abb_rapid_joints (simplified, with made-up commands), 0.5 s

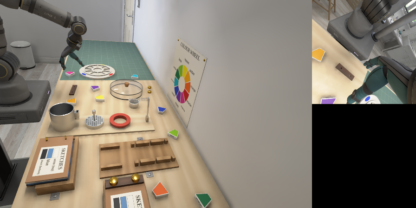R joints -1 -4 12 118 19 83 -163, 318 106 947, 29 11 -95, -94 24 -26, 81, tips 13 -10 103, 20 89 104, 5 90 106. Torso joints 468. Base. Camera 439 -858 1350, 29 79 -54, 95 -27 13
MoveAbsJ [-0.6,-4.0,11.7,118.3,18.7,82.8,-163.2], v10, fine, tool0;
g_MoveTo 80.6;
Set_thumb [12.5,-10.3,103.2];
Set_index [19.9,88.7,104.4];
Set_middle [5.1,89.6,105.5];
Set_torso [468.2];
Set_base [0.0,0.0,0.0];

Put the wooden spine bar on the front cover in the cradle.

MoveAbsJ [-0.6,-4.0,11.7,118.3,18.7,82.7,-163.2], v50, fine, tool0;
g_MoveTo 80.1;
Set_thumb [12.6,-10.2,103.2];
Set_index [20.0,88.9,104.4];
Set_middle [5.8,89.8,105.5];
Set_base [2.0,21.3,0.0];
